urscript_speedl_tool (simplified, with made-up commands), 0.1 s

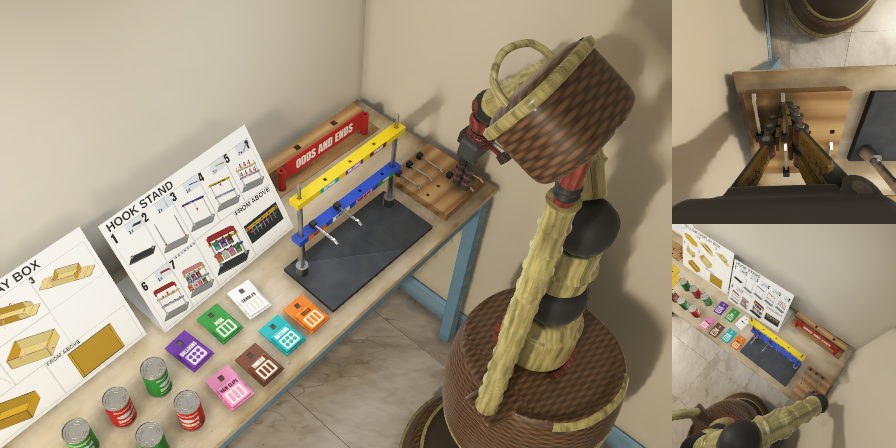R 350 1433 1317, -8 99 8, -68 0 -73, 4. Base. Camera 1481, 1 78 63, 100 -1 0

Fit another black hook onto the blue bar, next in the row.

speedl(in_tool([-0.006, -0.001, -0.086, 0.00, 0.00, 0.00]), a=5)
rq_move(255)
set_base([0.000, 0.000, 0.00])
